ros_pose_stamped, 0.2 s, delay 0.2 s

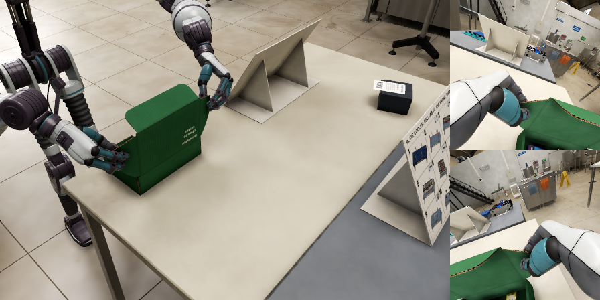R 731 -154 981, 22 73 -65, 93 -36 -9, 0, tips 20 48 152, 27 65 154, 6 67 155. L 726 176 982, 25 -73 -64, -92 -38 8, 0, tips 20 -48 152, 28 -65 154, 5 -67 154. Base. Camera 1443 -534 1618, -52 57 -63, 74 67 0
right_pose: {position: {x: 0.7312, y: -0.1542, z: 0.9808}, orientation: {x: -0.761, y: -0.495, z: -0.322, w: 0.269}}
right_gripper: {position: 0.0000}
right_thumb: {thumb_x: 0.0200, thumb_y: 0.0483, thumb_z: 0.1522}
right_index: {index_x: 0.0271, index_y: 0.0647, index_z: 0.1537}
right_middle: {middle_x: 0.0062, middle_y: 0.0665, middle_z: 0.1546}
left_pose: {position: {x: 0.7264, y: 0.1764, z: 0.9823}, orientation: {x: 0.762, y: -0.489, z: 0.332, w: 0.265}}
left_gripper: {position: 0.0000}
left_thumb: {thumb_x: 0.0203, thumb_y: -0.0484, thumb_z: 0.1522}
left_index: {index_x: 0.0277, index_y: -0.0649, index_z: 0.1540}
left_middle: {middle_x: 0.0054, middle_y: -0.0666, middle_z: 0.1544}
base: {forward: 0.0000, left: 0.0000, turn_left: 0.000}

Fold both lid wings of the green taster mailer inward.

right_pose: {position: {x: 0.7127, y: -0.1358, z: 0.9835}, orientation: {x: -0.861, y: -0.312, z: -0.368, w: 0.164}}
right_thumb: {thumb_x: 0.0245, thumb_y: 0.0752, thumb_z: 0.1407}
right_index: {index_x: 0.0286, index_y: 0.0473, index_z: 0.1460}
right_middle: {middle_x: 0.0062, middle_y: 0.0546, middle_z: 0.1496}
left_pose: {position: {x: 0.7078, y: 0.1602, z: 0.9824}, orientation: {x: 0.863, y: -0.299, z: 0.374, w: 0.159}}
left_thumb: {thumb_x: 0.0253, thumb_y: -0.0759, thumb_z: 0.1404}
left_index: {index_x: 0.0286, index_y: -0.0471, index_z: 0.1462}
left_middle: {middle_x: 0.0065, middle_y: -0.0557, middle_z: 0.1490}
base: {forward: 0.0002, left: 0.0001, turn_left: 0.000}
